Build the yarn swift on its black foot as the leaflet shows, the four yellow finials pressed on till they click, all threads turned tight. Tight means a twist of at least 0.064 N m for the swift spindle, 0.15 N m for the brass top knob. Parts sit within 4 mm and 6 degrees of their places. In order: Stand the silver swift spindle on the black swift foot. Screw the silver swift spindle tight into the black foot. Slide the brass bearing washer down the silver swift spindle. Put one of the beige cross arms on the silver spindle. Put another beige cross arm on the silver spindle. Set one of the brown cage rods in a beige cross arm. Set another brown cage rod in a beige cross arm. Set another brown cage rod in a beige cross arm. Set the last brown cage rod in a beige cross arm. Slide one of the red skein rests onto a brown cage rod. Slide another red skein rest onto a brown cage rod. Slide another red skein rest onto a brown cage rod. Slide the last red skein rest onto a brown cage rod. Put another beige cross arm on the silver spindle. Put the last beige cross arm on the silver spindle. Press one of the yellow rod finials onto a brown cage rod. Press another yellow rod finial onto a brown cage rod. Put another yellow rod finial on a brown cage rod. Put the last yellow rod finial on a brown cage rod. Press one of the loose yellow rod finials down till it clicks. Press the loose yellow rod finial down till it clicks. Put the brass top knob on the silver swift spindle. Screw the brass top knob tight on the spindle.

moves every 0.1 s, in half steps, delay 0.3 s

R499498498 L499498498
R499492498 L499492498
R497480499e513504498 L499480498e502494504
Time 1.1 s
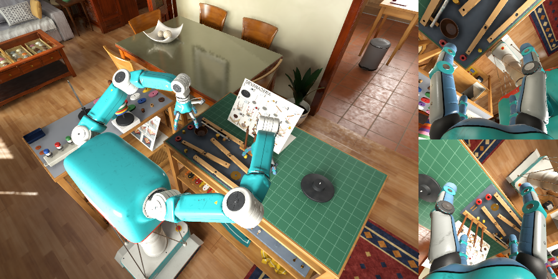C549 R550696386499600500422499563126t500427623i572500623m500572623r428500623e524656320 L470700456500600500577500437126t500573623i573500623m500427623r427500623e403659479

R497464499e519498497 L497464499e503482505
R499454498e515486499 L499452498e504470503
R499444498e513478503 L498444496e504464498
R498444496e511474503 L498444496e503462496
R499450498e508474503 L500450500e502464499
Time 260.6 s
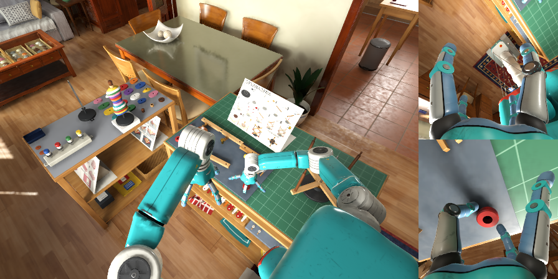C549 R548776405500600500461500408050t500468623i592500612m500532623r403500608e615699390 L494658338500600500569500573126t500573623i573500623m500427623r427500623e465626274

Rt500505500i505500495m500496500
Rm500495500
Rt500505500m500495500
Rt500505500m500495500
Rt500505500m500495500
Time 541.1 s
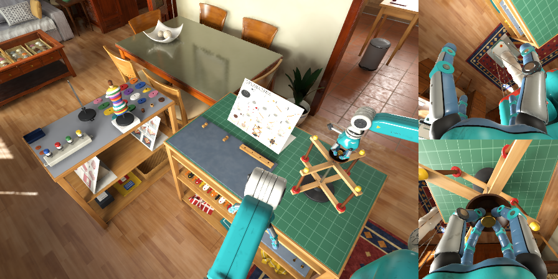C549 R642705403500600500600500490019t500484623i517500622m500516622r484500623e692638352 L529658307500600500567500574126t500573623i573500623m500427623r427500623e502626243

R502500499501606502500
R502502499501606502500
R501502497500606500500
R501502497500606500500
R502500499501604502500
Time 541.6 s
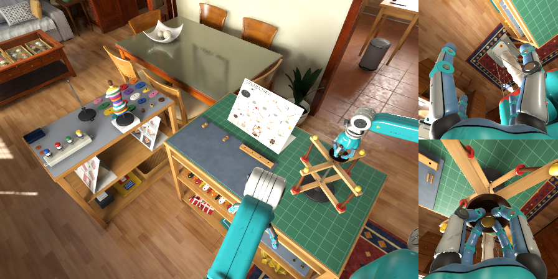C549 R642705403500600500537500407019t500484623i517500622m500516622r484500623e692638352 L529658307500600500567500574126t500573623i573500623m500427623r427500623e502626243

R502500499501606502500
R501502497498604501500
R501502497498588501500
R501500497500568500500
R501500497500558500500
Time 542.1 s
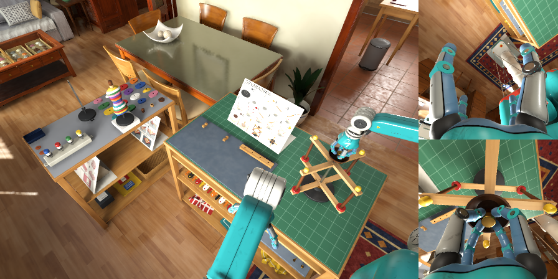C549 R642705403500600500443500418019t500484623i517500622m500516622r484500623e692638352 L529658307500600500567500574126t500573623i573500623m500427623r427500623e502626243

R501502497501556502500
R501500497501556502500
R501500497500552500500
R500500500500534500500
hold
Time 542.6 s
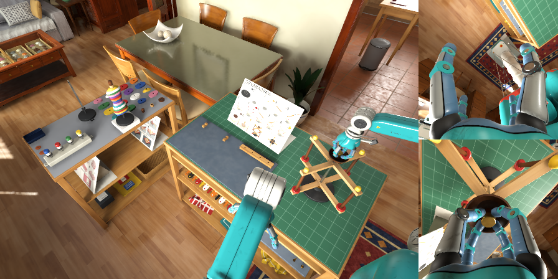C549 R642705403500600500409500458019t500484623i516500622m500516622r484500623e692638352 L529658307500600500567500574126t500573623i573500623m500427623r427500623e502626243

R501500497
hold
R501500497500504500500
R501500497500526500500
R501500497500548500500
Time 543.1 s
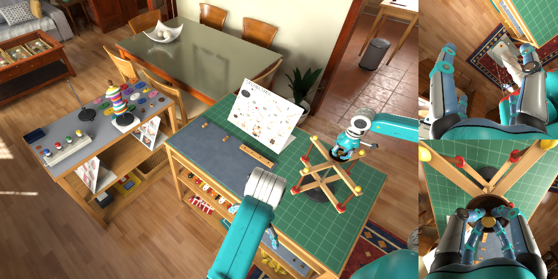C549 R642705403500600500403500477019t500484623i516500622m500516622r484500623e692638352 L529658307500600500567500574126t500573623i573500623m500427623r427500623e502626243

R499500498500538500500
R500500500500516500500
hold
R501500497
hold
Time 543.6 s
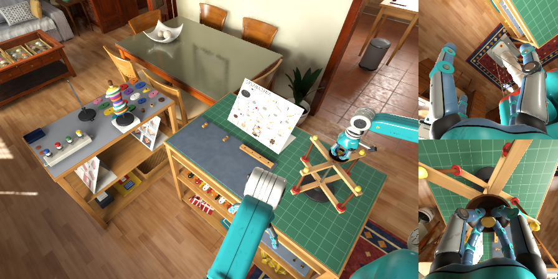C549 R642705403500600500400500501019t500484623i516500622m500516622r484500623e692638352 L529658307500600500567500574126t500573623i573500623m500427623r427500623e502626243

Rt500512494i483500491m499483491r517500491
Rt500505498i493500497m500493497r507500497
Rt500499500i501500500m500501500r499500500
Rt500498500i502500500m500502500r498500500
Rt500497500i503500500m500503500r497500500
Rt500497500i504500500m500504500r497500500
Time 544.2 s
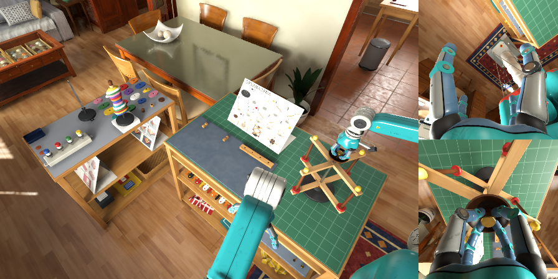C549 R642705403500600500400500501021t500483623i517500623m500517623r483500623e692638352 L529658307500600500567500574126t500573623i573500623m500427623r427500623e502626243

Rt500489499i511500500m500511500r489500499
Rt500488500i511500501m500511501r488500500
Rt500491500m500509500
Ri505500500m500505500
hold
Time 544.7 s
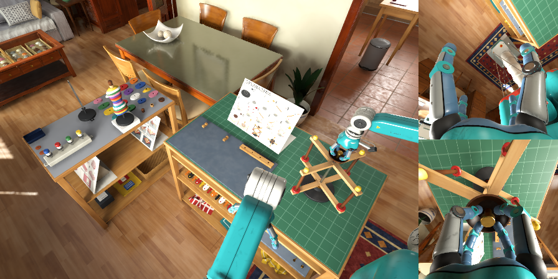C549 R642705403500600500400500501037t500475623i525500623m500525623r476500623e692638352 L529658307500600500567500574126t500573623i573500623m500427623r427500623e502626243

hold
R502500499i501500500
R502480499
R501454497
R501436493
R502428486
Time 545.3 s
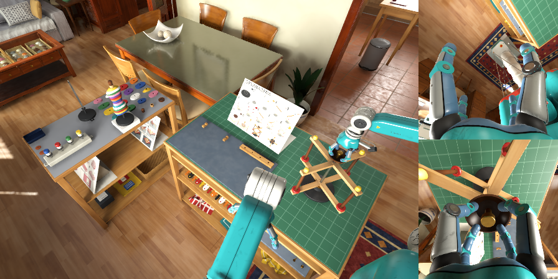C549 R642703403501600500400501501050t500468623i531500623m500531623r469500623e692637352 L529658307500600500567500574126t500573623i573500623m500427623r427500623e502626243

R501432463
R499442437e500416444
R500456412e503414427
R502470398
R502478400
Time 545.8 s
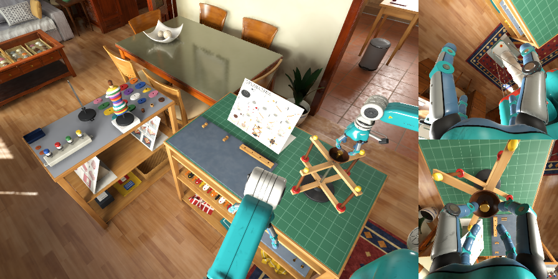C549 R642687398501600500400501501050t500468623i532500623m500532623r469500623e691627346 L529658307500600500567500574126t500573623i573500623m500427623r427500623e502626243

R502482411e521472435
R501486432498500501500e530500458
R501490450e525508474
R500496473e513506486
R500500491e505504497
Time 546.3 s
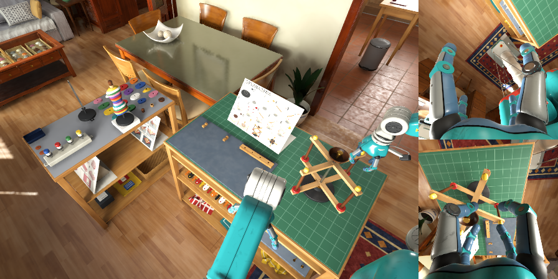C549 R642679373500600501400500502050t500468623i532500623m500532623r469500623e694609326 L529658307500600500567500574126t500573623i573500623m500427623r427500623e502626243

hold
hold
hold
hold
hold
